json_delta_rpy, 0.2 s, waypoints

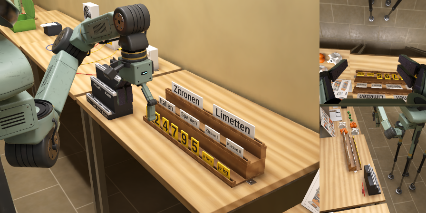R 484 -113 1069, 0 0 -100, 0 100 0, 120. Base. Camera 13 -927 1523, 50 75 -43, 82 -57 -4

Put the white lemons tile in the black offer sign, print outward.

{"base": {"forward": 38.6, "left": 21.1, "turn_left": 5.4}}
